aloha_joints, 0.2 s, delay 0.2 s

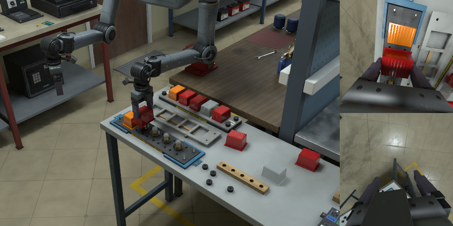R joints 20 1 -2 87 5 -107 35, 540 -246 208, 0 0 -100, -63 -78 0, 94. L joints -1 3 -26 99 21 -98 84, 396 123 118, -1 0 -100, -98 19 1, 74. Torso joints 668. Base. Camera 1625 1054 1154, -70 -45 -56, -53 85 -1
[-0.011, 0.060, -0.447, 1.734, 0.364, -1.716, 1.470, 0.78, 0.350, 0.017, -0.039, 1.512, 0.093, -1.862, 0.618, 1.00, 0.668, 0.000, 0.000, 0.000]

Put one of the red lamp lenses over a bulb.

[-0.025, 0.024, -0.416, 1.633, 0.355, -1.612, 1.436, 0.76, 0.349, 0.017, -0.038, 1.512, 0.093, -1.862, 0.618, 1.00, 0.668, 0.000, 0.000, 0.000]
